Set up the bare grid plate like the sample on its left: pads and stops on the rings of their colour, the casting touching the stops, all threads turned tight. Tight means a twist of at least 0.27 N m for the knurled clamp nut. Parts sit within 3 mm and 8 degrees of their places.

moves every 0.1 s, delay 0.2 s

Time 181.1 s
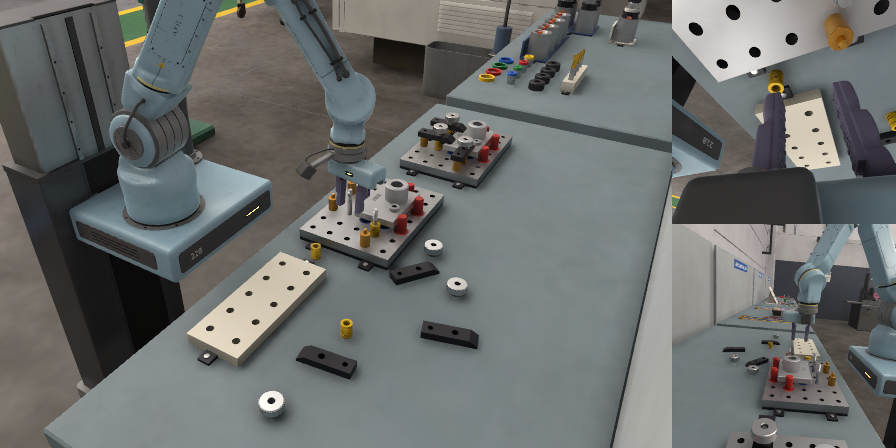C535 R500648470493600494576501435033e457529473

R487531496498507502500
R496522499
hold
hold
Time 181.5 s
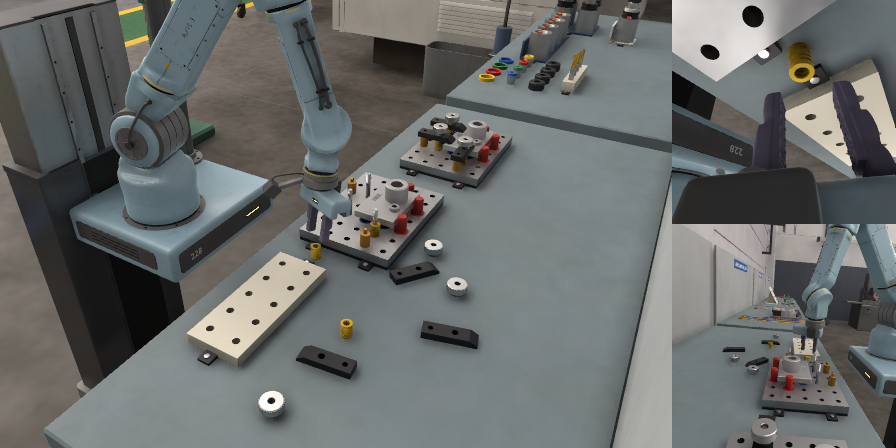C535 R488659466486599490561501420033e465534474

hold
hold
R501505499499500501500
R501510498
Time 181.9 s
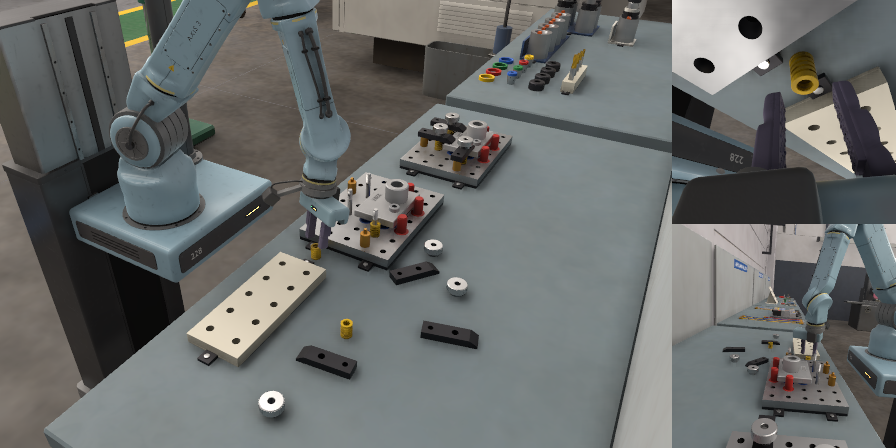C535 R487663466486599490560500420033e467535474

R502513498
R501513498
R501511498
R501507499
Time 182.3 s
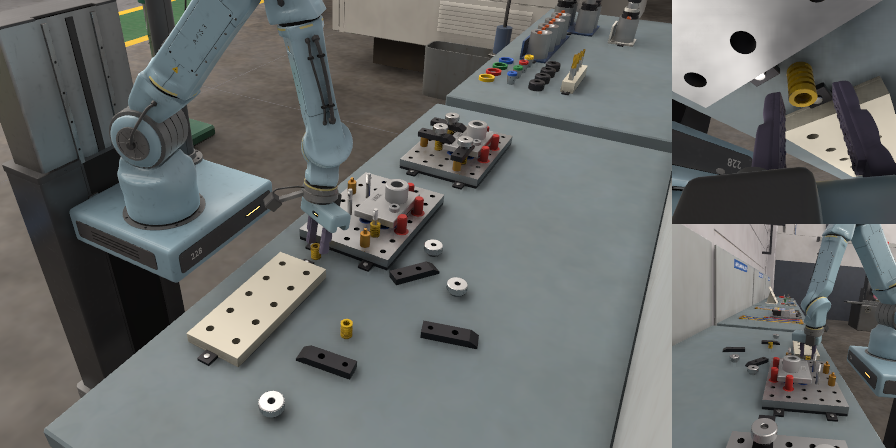C535 R488666466485598489560500420033e471538475

hold
R500501500
hold
hold
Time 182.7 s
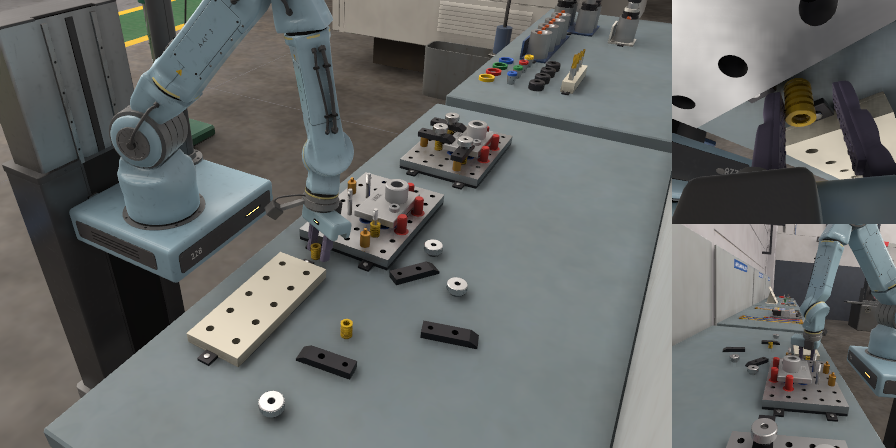C535 R488670465486598489560500420033e474540475

R500500500500500500467
hold
hold
hold
hold
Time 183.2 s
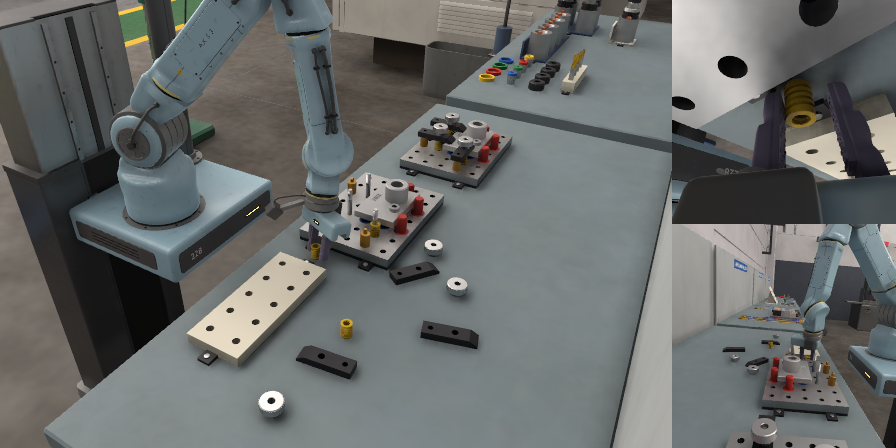C535 R488670465486598489560500420029e474540475

hold
R500497500
R500486500
R500474501500501500500
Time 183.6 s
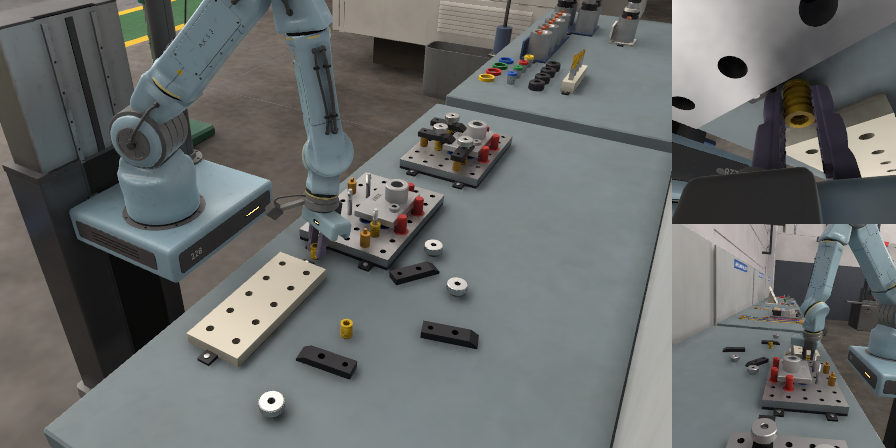C535 R488670465486598489560500420019e474540475

R503464505500505500500
R508461511500512500500
R515468522500523500500
R521478532501533500500
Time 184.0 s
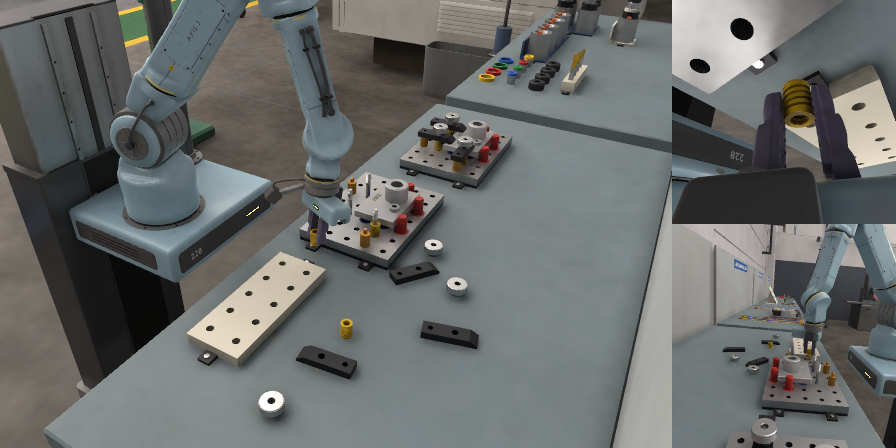C535 R488662466486598489558500419019e465533475

R524484537501537500500
R524485538501538500500
R525485538501538500500
R524488534500535500500
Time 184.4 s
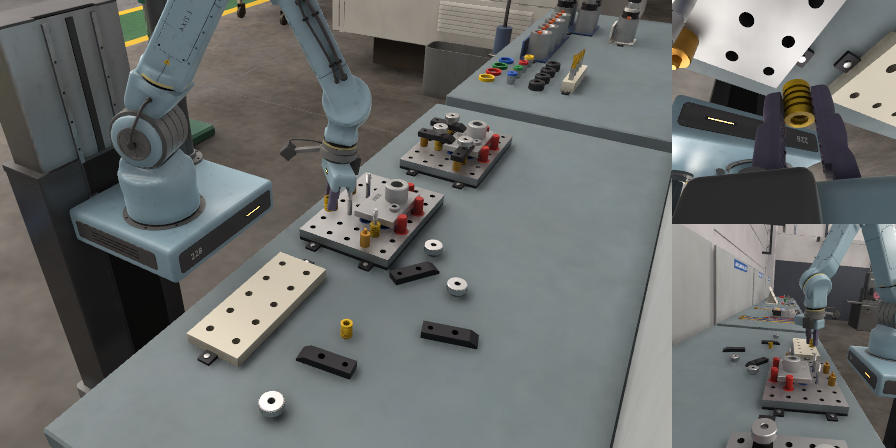C535 R497648479483598497516500401019e460530481

R517498524500526500500
R509508514501515500500
R504509505
R501505501500502500500
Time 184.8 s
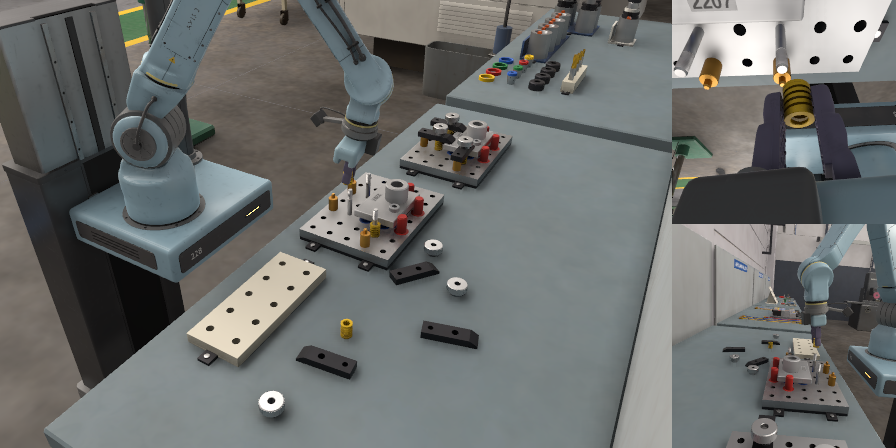C535 R506644493483598505465499406019e462530488

hold
hold
R500503498
R499505498
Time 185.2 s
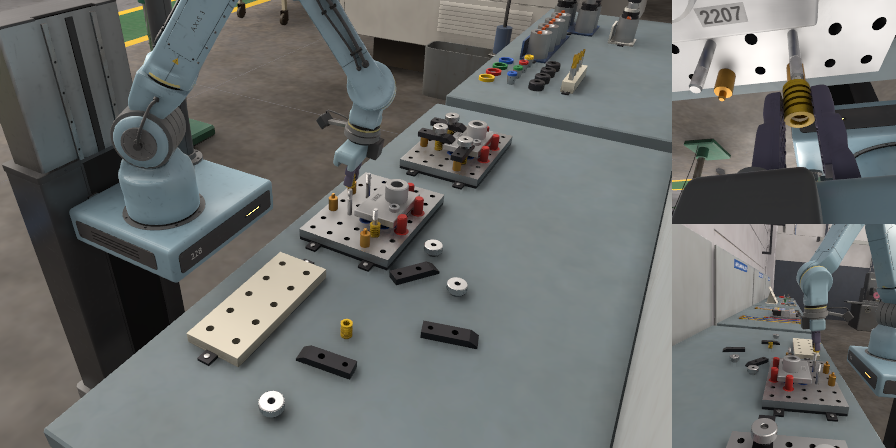C535 R507646495484598507460500409019e464532488

R499506498
R499506499
R500509500
R500513500
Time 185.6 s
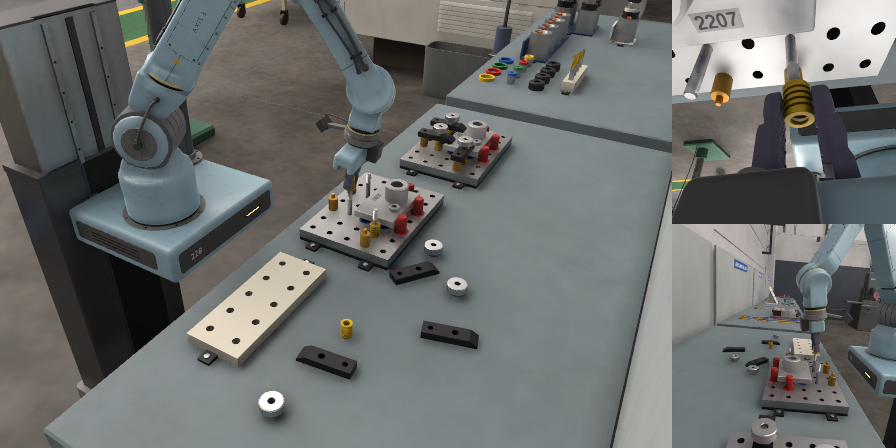C535 R507648494484598507460500408019e466532488

R500519500
R500522500
R500522499
R500520499
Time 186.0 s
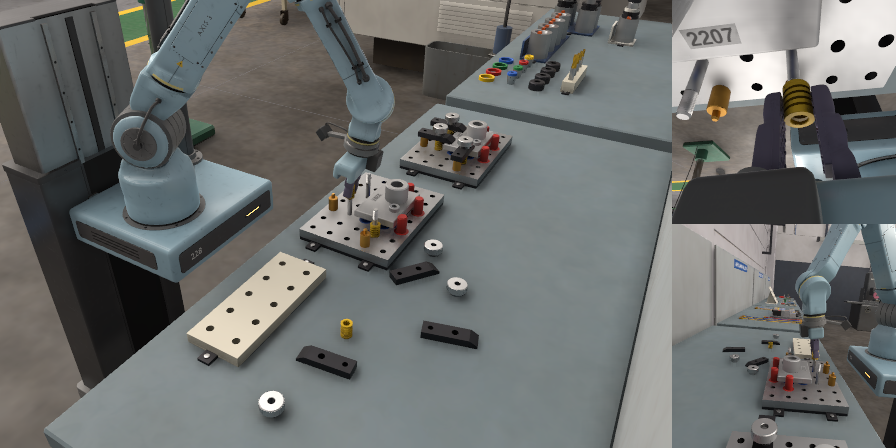C535 R507654494484598507460500408019e470535488

R500516500
R500511500
R500505500
hold
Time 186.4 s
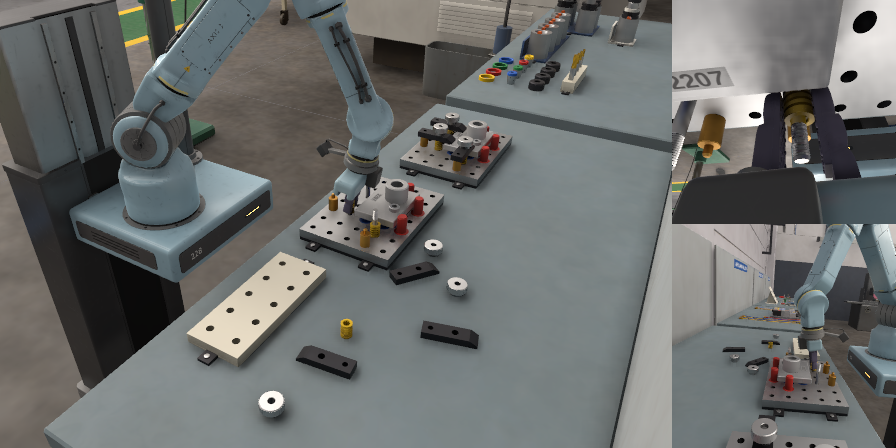C535 R507662494484598507460500408019e476540487

hold
R500501500500500500514
hold
hold
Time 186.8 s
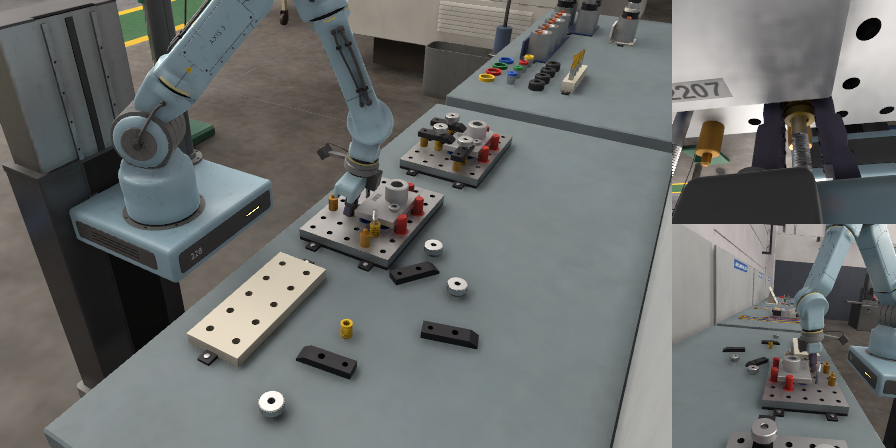C535 R507663494484598507460500408019e477541487

hold
R500494500
R500483500
R500471499
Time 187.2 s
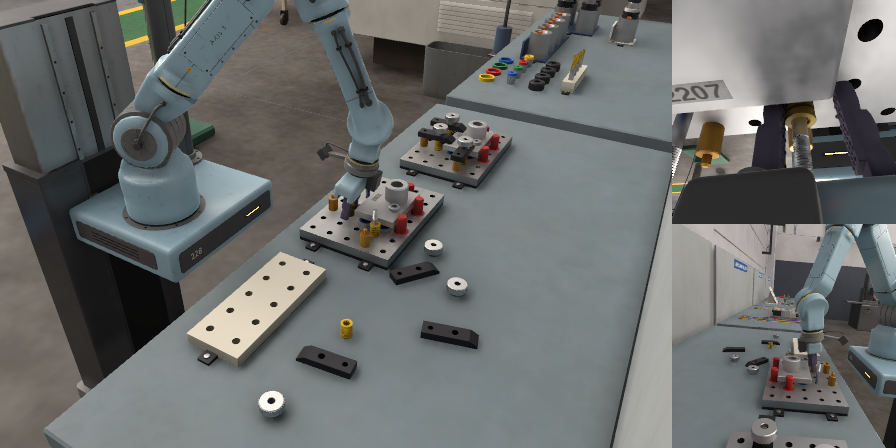C535 R507664494484598507460500408033e477541487

R500460497
R499464485500501499500
R499481466499503498500
R500497452498504498500
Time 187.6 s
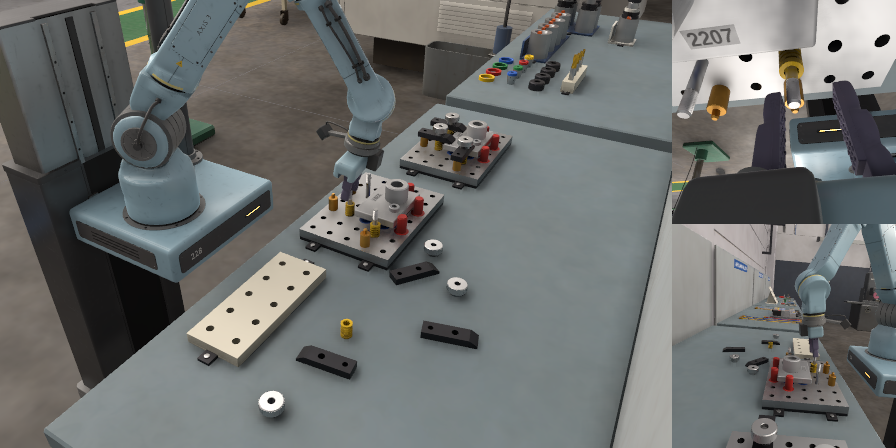C535 R507650493484599507460500408033e468534488

R500504448498504498500
R500507449498505497500
R500508449498505497500
R499507448498505497500
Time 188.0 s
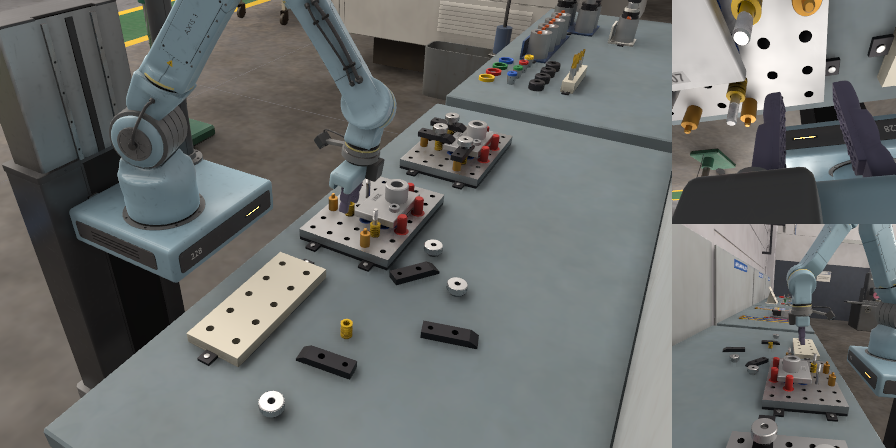C535 R507648472488599505454499411033e464532480

R499507448498505497500
R500507447498504497500
R500508447498504497500
R499507448498505497500
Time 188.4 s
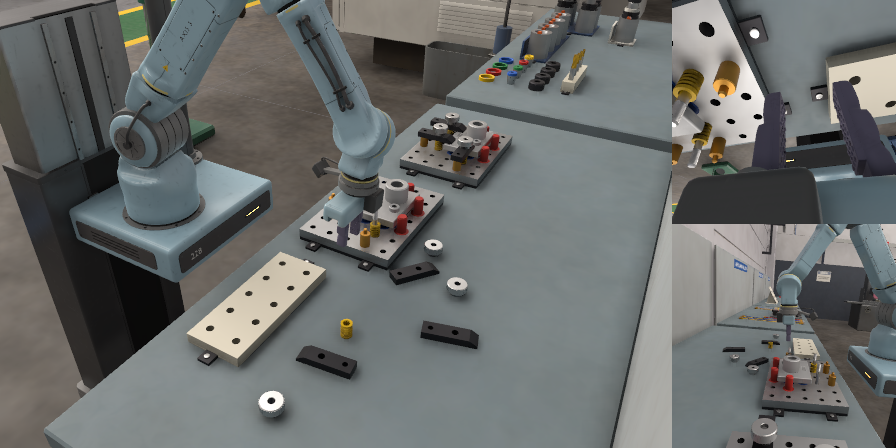C535 R507651450493600504448499415033e465535469

R499507449498505497500
R500508449498505497500
R500511450498505497500
R499515462499504497500
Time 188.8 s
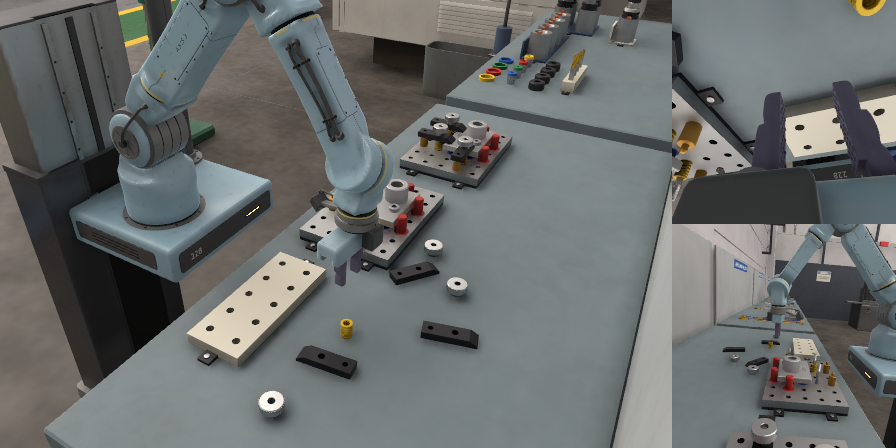C535 R507655427497600501442500419033e466539457

R499521481
R500519495
R501510500
hold
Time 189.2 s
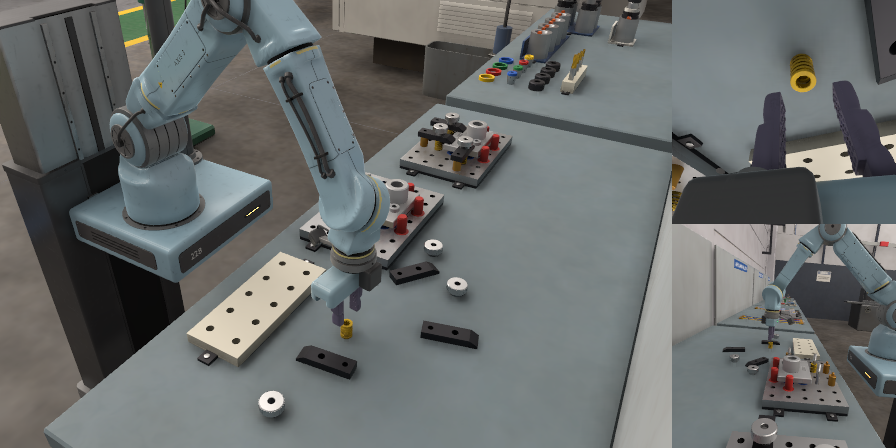C535 R507662413500600501438501421033e468546446

hold
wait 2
R499503500
R498508500499500501500
R498511499
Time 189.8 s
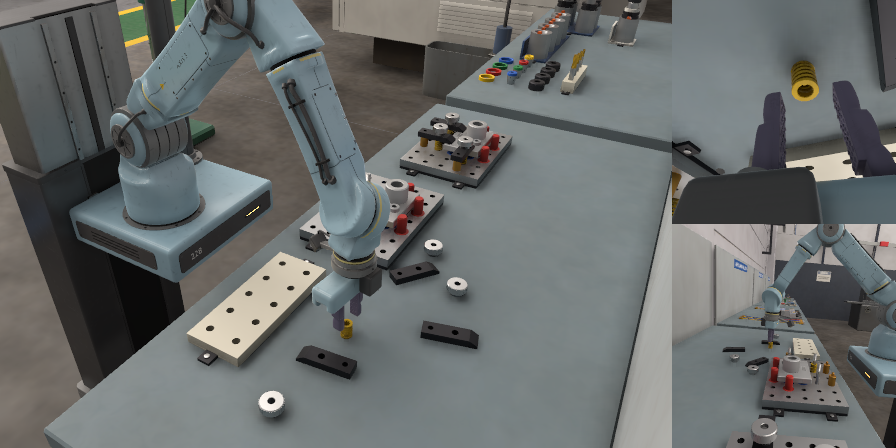C535 R508664414501600500438501421033e469547445

R499511499
R498510499
R499507499
R500503499
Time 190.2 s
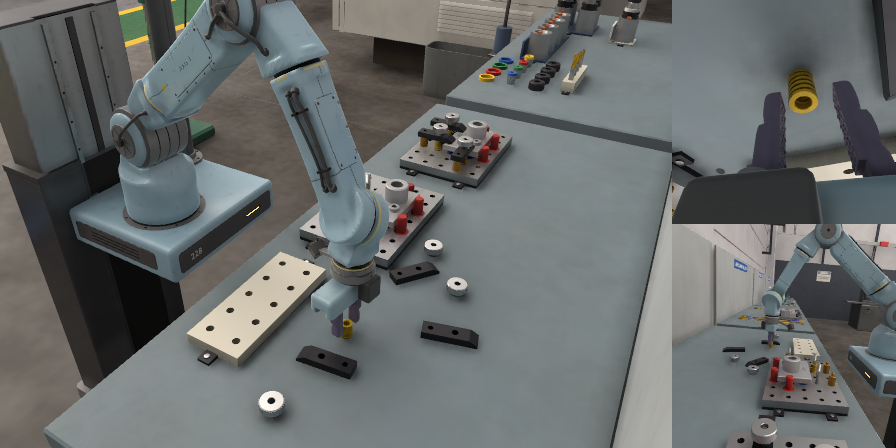C535 R507668413500600499438499421033e471550444

hold
hold
R500500500500500500467
hold
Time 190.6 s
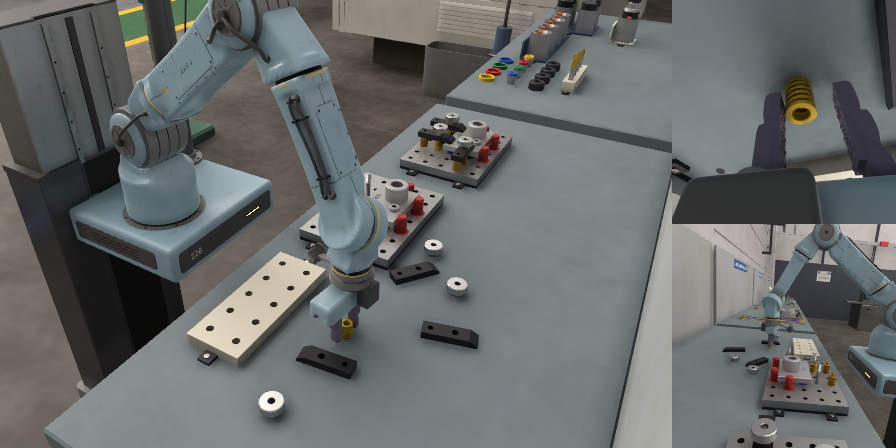C535 R507670413500600499438499421033e471551443

hold
hold
hold
hold
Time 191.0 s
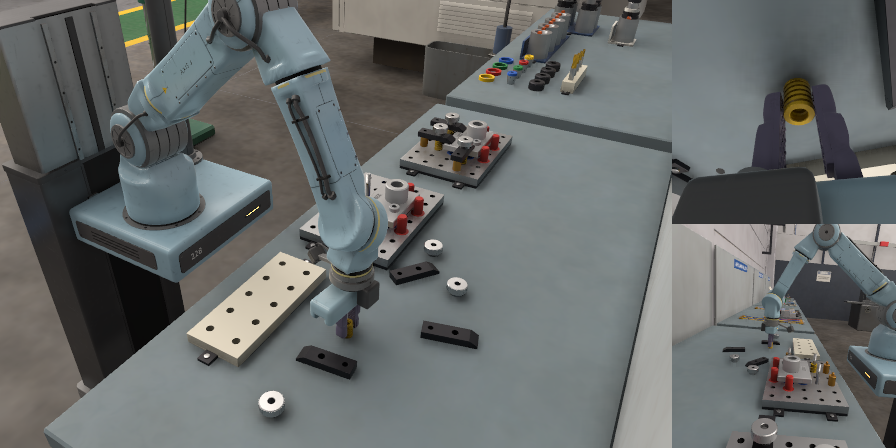C535 R507670413500600499438499421019e471551443

R500497500
R500484501
R500470505
R502468520
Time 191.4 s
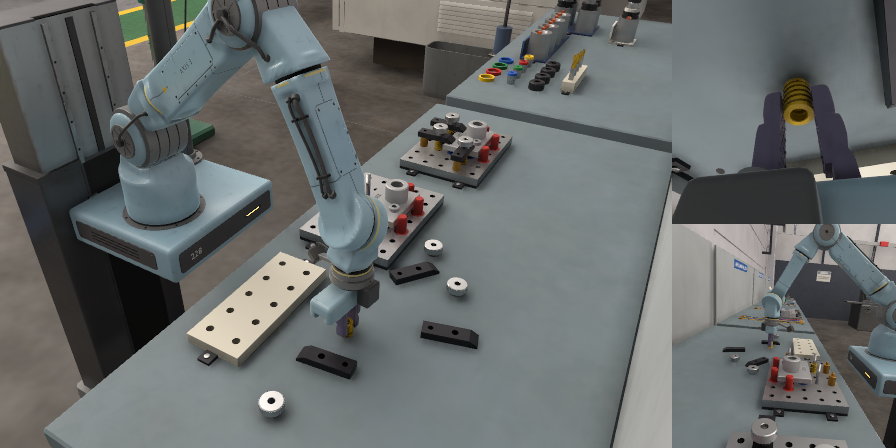C535 R507668413500600500438499421019e471551443

R505475537
R507482547
R507486550
R507488551501501500500
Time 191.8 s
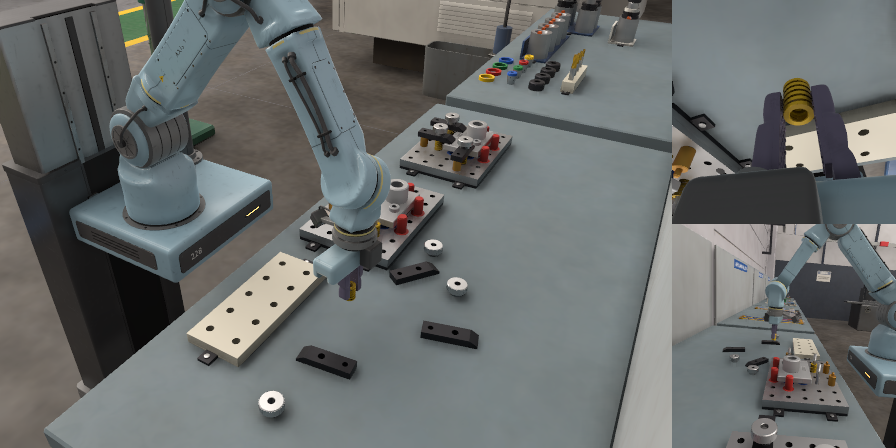C535 R508656424500600499438499421019e467542453

R507488551
R507488552
R507488552
R507488552
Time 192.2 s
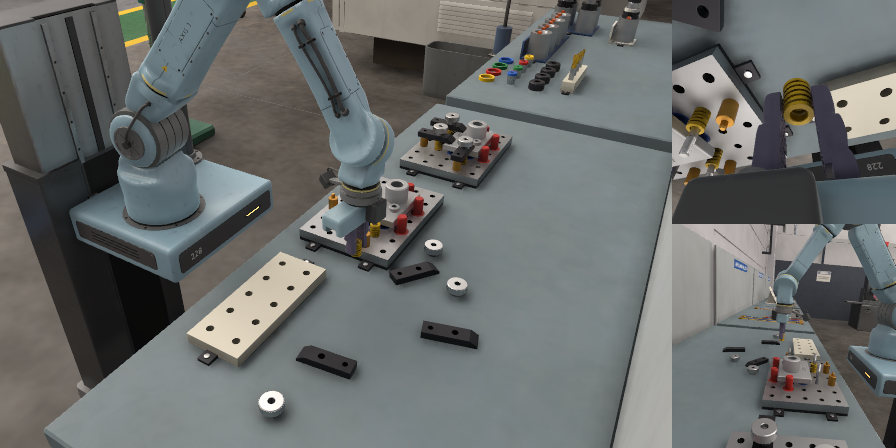C535 R510651444500600500437500422019e465535467

R507488551
R506488552
R506488551
R507488551
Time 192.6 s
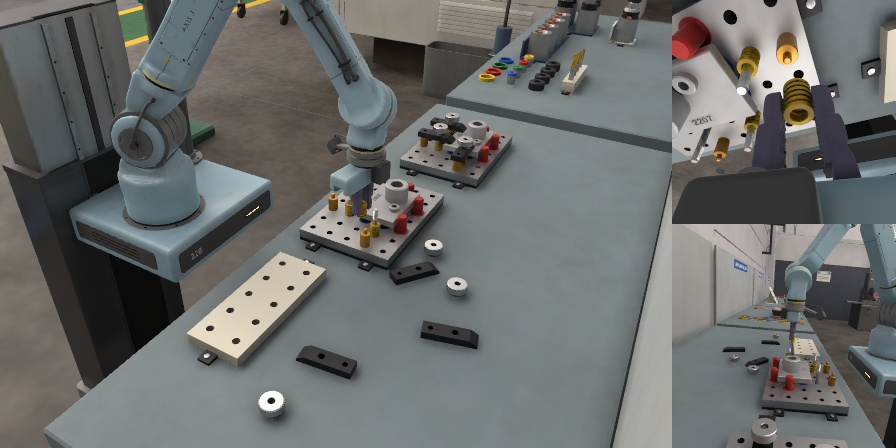C535 R513645469500600499438499422019e463531481

R507488552
R507488552501500500500
R507490551
R506498545
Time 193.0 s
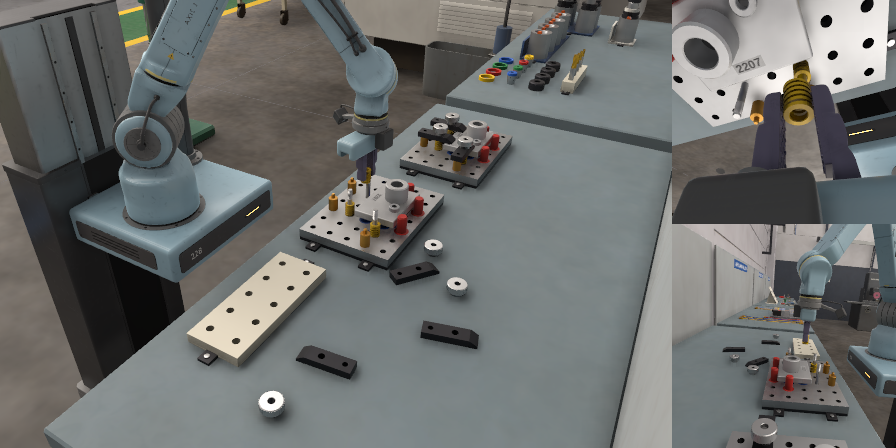C535 R515640492500600499437499422019e460529492

R505507538
R503517522
R501522507
R500517500
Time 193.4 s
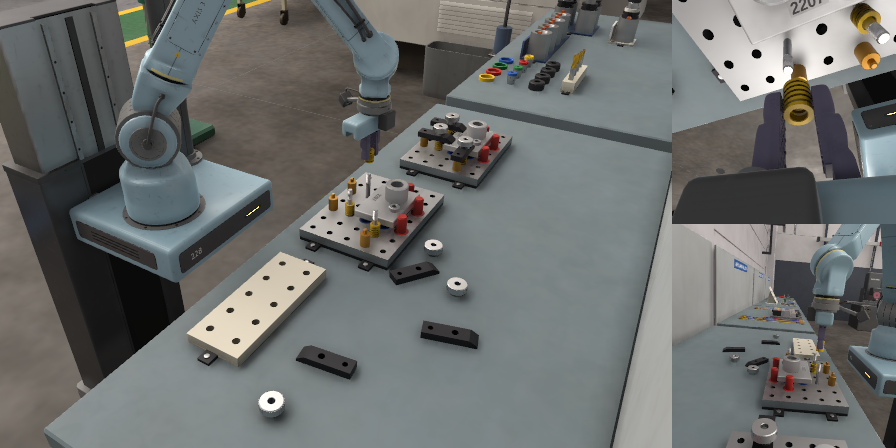C535 R518640510500600500437500422019e461530501

R500507499
R500502499
hold
hold
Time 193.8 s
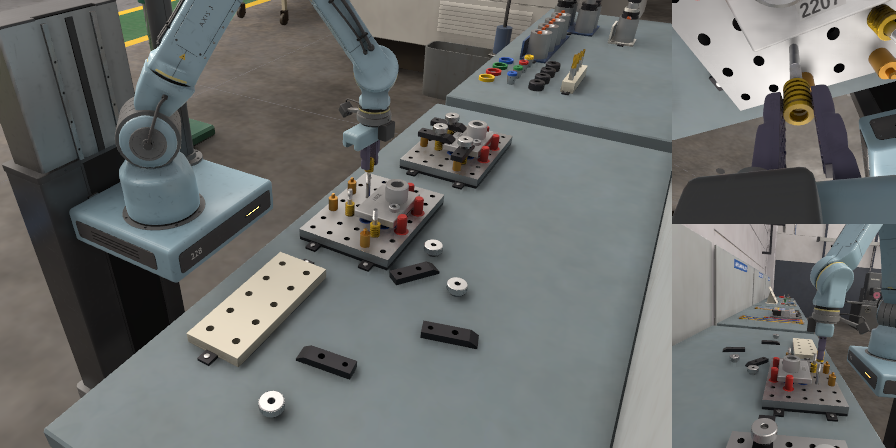C535 R518646511500600500438500422019e465533503

hold
R499501500
R498503501
R499505501
R500506500
R500509500
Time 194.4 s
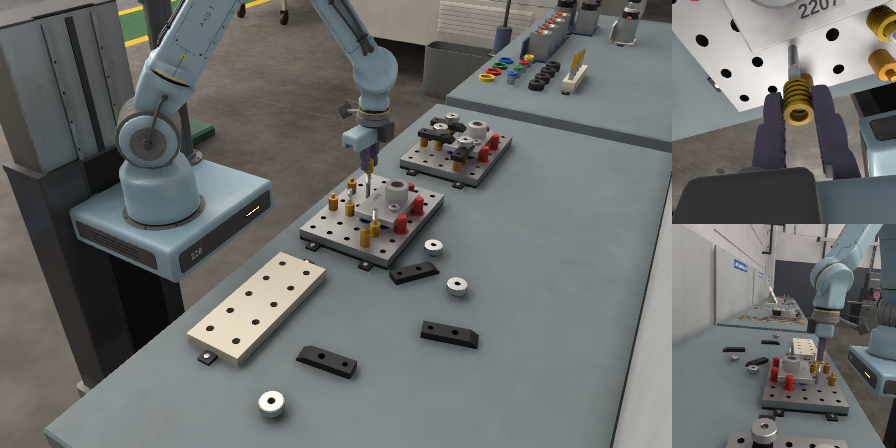C535 R517647511500600500437500422019e465533503

R500513500
R500518500
R500522500
R500522500
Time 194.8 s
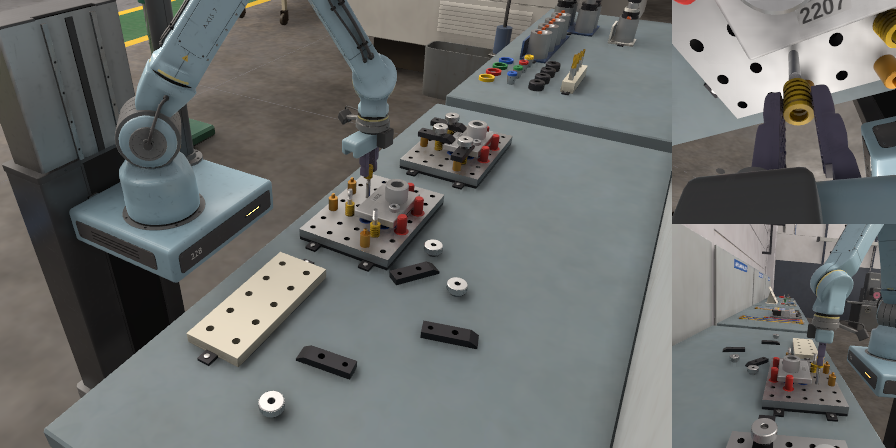C535 R517650511500600500438500422019e468535503

R500520500
R500515500
R500510500
R500505500
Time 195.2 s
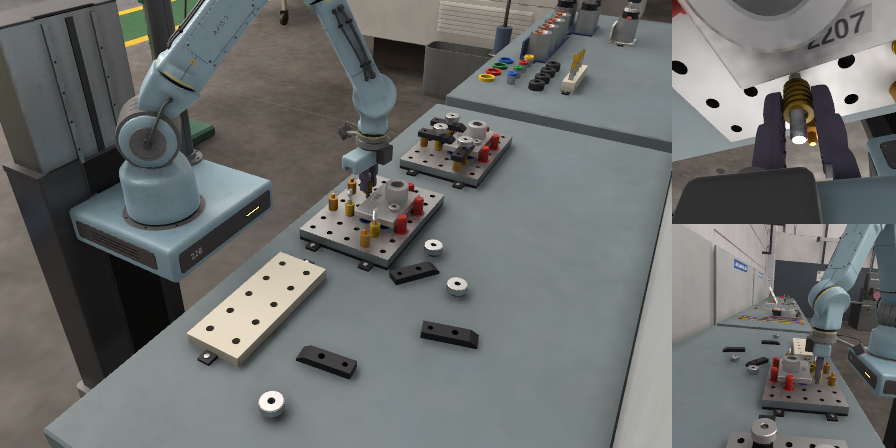C535 R517660511500600500437500422019e474540504

hold
hold
R500501500499500500523
hold
hold
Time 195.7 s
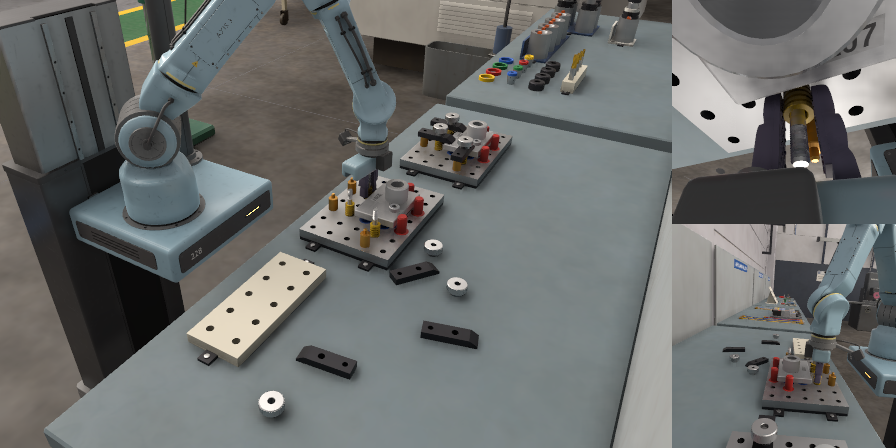C535 R517663511500600500437500422019e476542505

hold
hold
hold
R500493500
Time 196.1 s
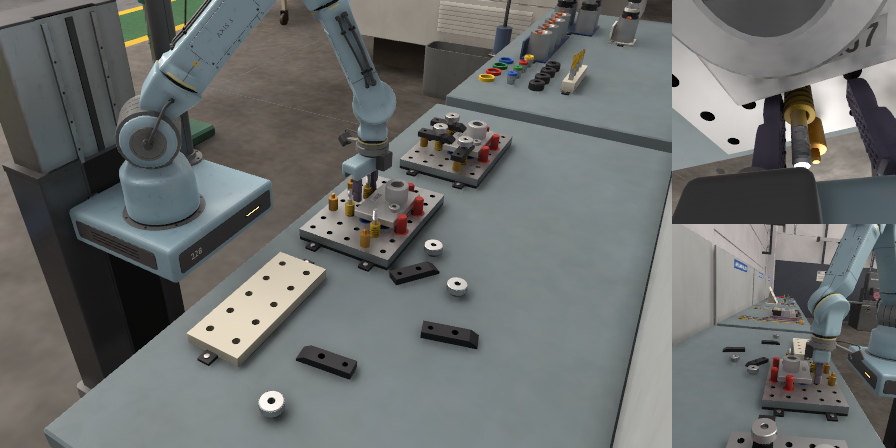C535 R517663511500600499437499422042e476542505

R501482501
R501469501
R500458500
R501455494500497500500
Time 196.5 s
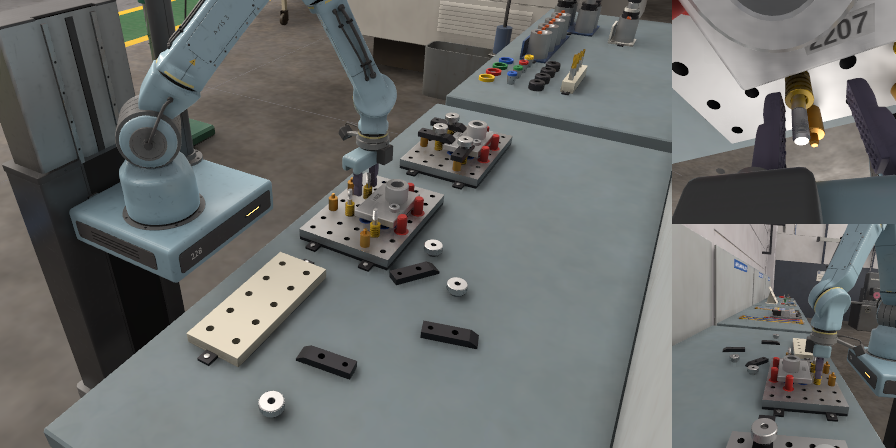C535 R518658511500600499437499422042e473540505

R503460485500492500500
R507477472500485500500
R511499460500478500500
R513515453500475501500
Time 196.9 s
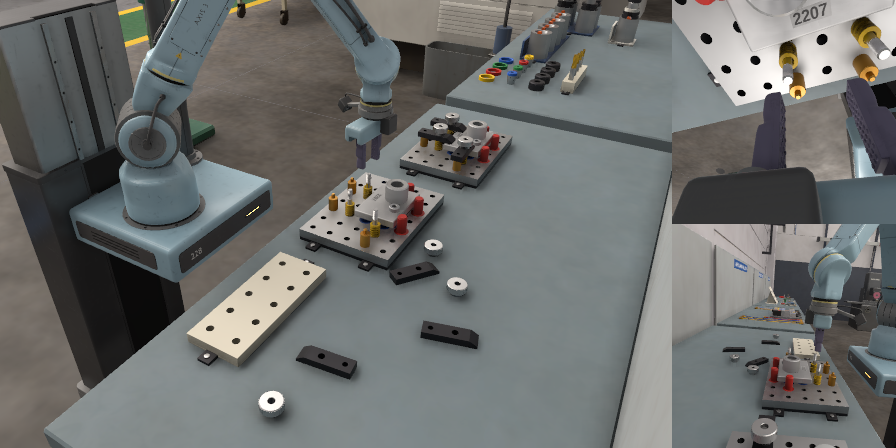C535 R519640507500600499444499417042e462531501

R513519451500474500500
R513517451500473499500
R513517451500473500500
R513518452500474500500
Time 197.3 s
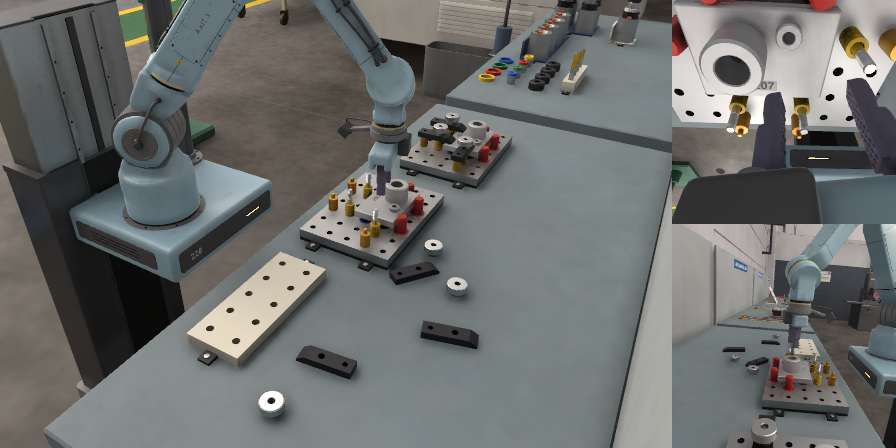C535 R524646486500600500480500402042e468534488

R513518451500474500500
R512520454499476499500
R511525458499478499500
R508527470500483500500
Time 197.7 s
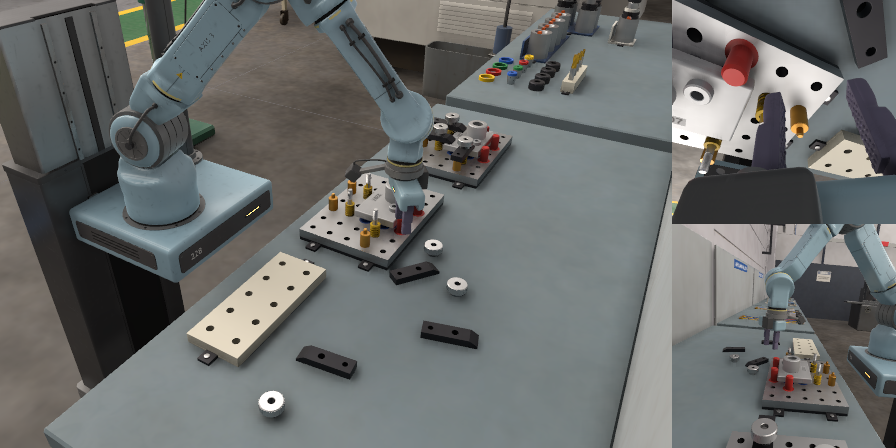C535 R530652468500600500514500401042e474541472

R504527484500491500500
R501521495
R500510499
hold
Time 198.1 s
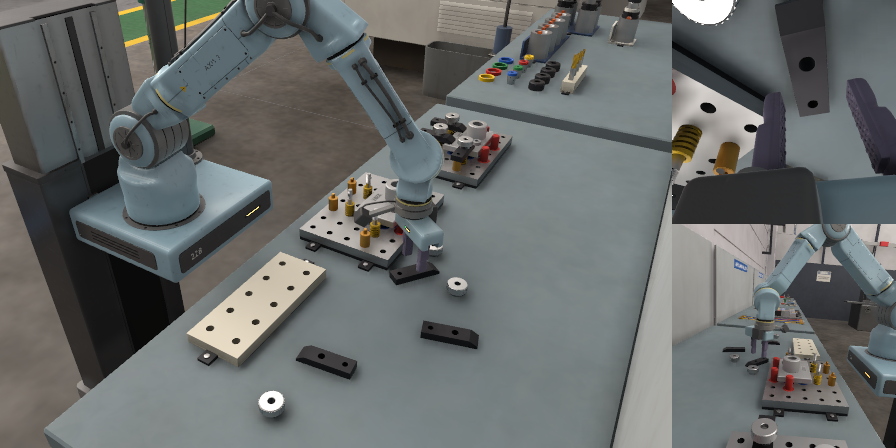C535 R534665454500600500539500408042e480550461

hold
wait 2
R500503500
R500507500500499500500
R501509499
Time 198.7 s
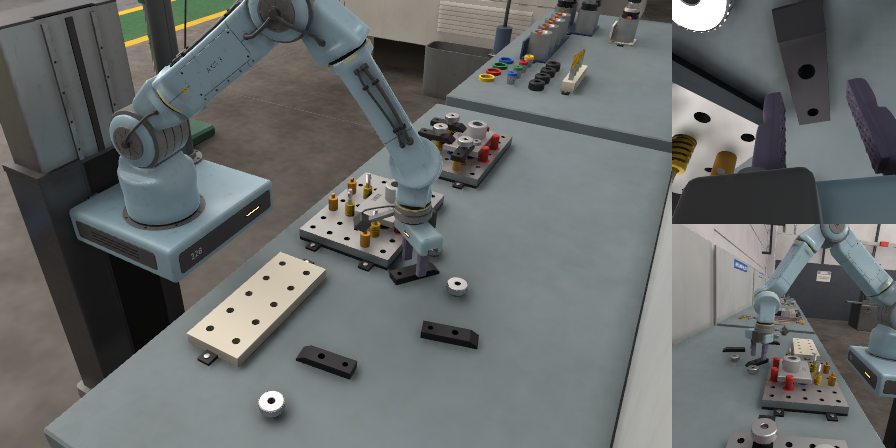C535 R534666454500600500539500408042e482552460

R501509498
R501508498
R500507499
hold
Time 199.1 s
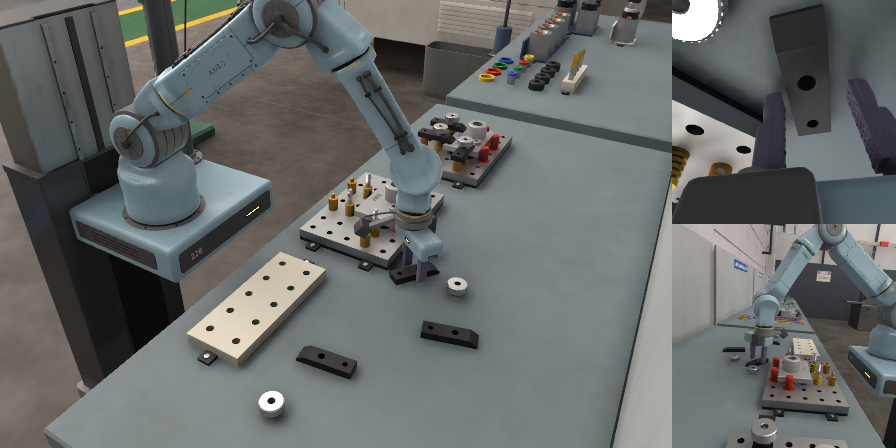C535 R534670454500600500540500408042e483554460

R500501500
hold
hold
R500500500500500500460
R500500500500500500460
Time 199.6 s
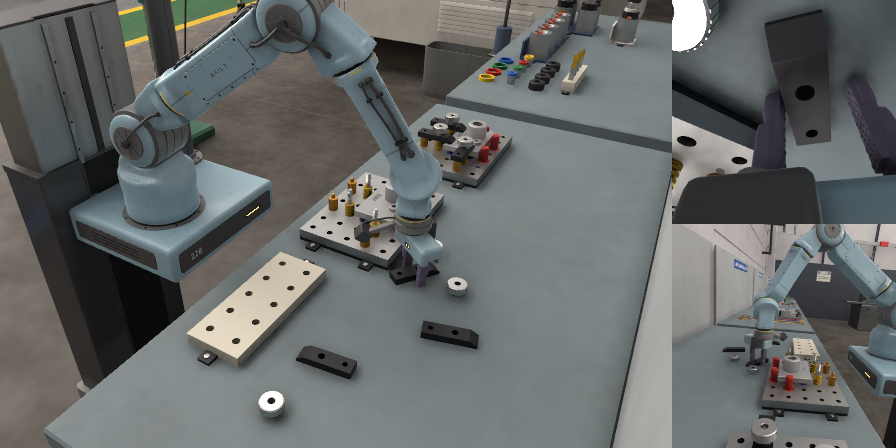C535 R534672454500600500540500408042e484555459

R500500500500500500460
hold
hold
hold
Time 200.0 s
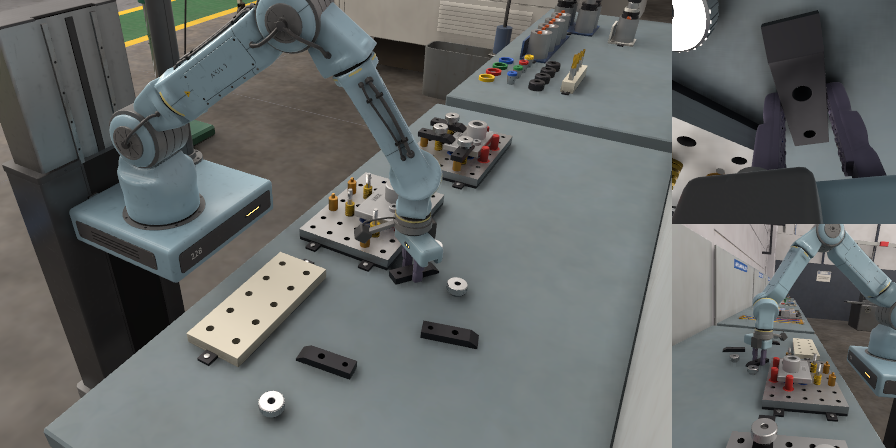C535 R534672453500600500540500408028e484555459

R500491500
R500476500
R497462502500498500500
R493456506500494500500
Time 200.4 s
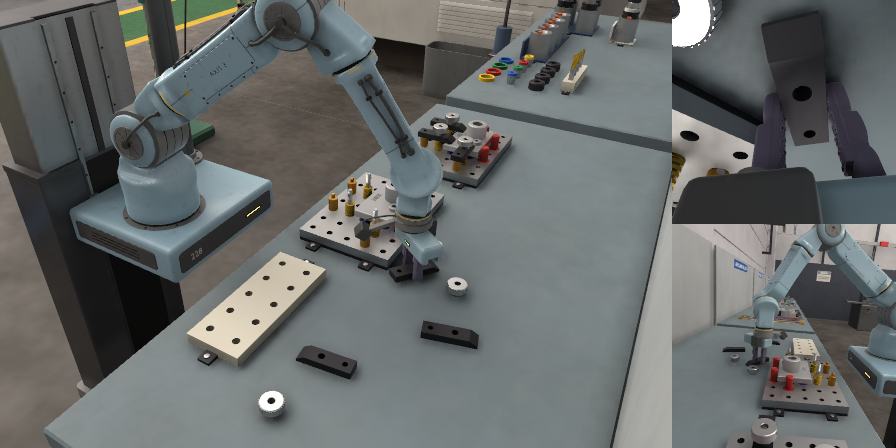C535 R534669454500600500540500408028e484555459

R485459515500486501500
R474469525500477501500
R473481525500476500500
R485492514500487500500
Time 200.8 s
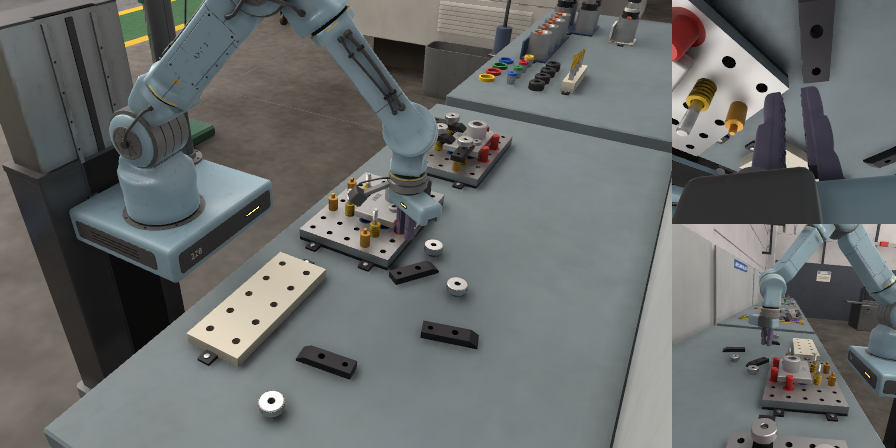C535 R529651458500600500553500415006e473543462

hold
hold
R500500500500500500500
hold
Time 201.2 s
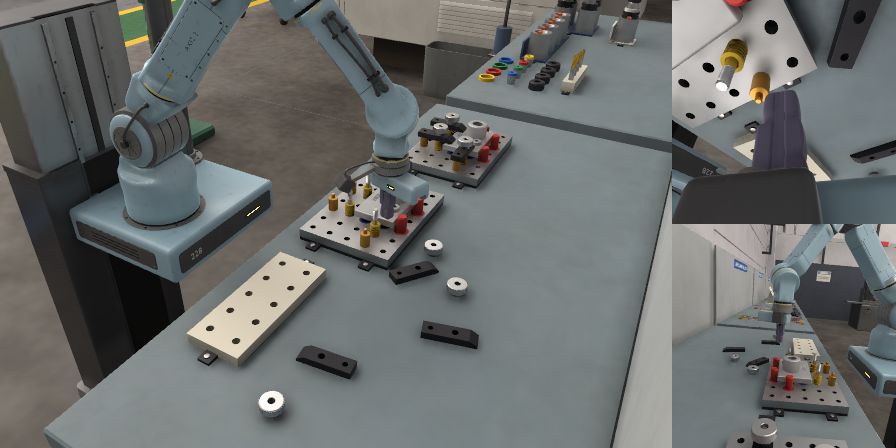C535 R523648463500600500567500426000e467537465

R502502498500502500540
R508511493500508500540
R515521486500513500540
R520529481500518500536
R521531481500519500500
